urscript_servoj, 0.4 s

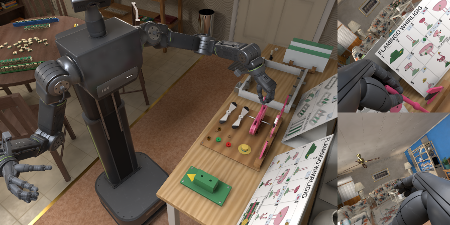R joints -15 14 66 131 -86 67 -156, 345 -408 385, 67 70 -24, 73 -58 35, 81, tips 13 -10 103, 18 89 104, 3 90 105, -11 90 102, -24 88 86. L joints 27 61 -13 101 55 -69 15, 554 404 278, 10 0 -99, -99 3 -10, 0, tips 13 -34 104, 20 -46 106, 6 -46 105, -8 -35 47, -18 -35 43. Torso joints 827. Base. Camera 868 -386 981, -54 47 -70, 69 73 -4
servoj([-0.2565, 0.2515, 1.1556, 2.2900, -1.4946, 1.1621, -2.7151]) # right
rq_move(0) # right
set_thumb([0.013, -0.010, 0.103]) # right
set_index([0.018, 0.089, 0.104]) # right
set_middle([0.003, 0.090, 0.105]) # right
set_ring([-0.011, 0.090, 0.102]) # right
set_little([-0.024, 0.088, 0.086]) # right
servoj([0.4712, 1.0672, -0.2290, 1.7677, 0.9657, -1.1966, 0.2683]) # left
rq_move(255) # left
set_thumb([0.013, -0.034, 0.104]) # left
set_index([0.020, -0.046, 0.106]) # left
set_middle([0.006, -0.046, 0.105]) # left
set_ring([-0.008, -0.035, 0.047]) # left
set_little([-0.018, -0.035, 0.043]) # left
set_torso([0.827])
set_base([0.000, 0.000, 0.0000])

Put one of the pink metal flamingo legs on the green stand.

servoj([-0.2568, 0.2514, 1.1563, 2.2899, -1.4937, 1.1624, -2.7154]) # right
servoj([0.5038, 0.9128, -0.3073, 1.9055, 0.9244, -1.1515, 0.3000]) # left
set_thumb([0.014, -0.043, 0.101]) # left
set_index([0.019, -0.041, 0.104]) # left
set_middle([0.005, -0.042, 0.103]) # left
set_ring([-0.008, -0.034, 0.048]) # left
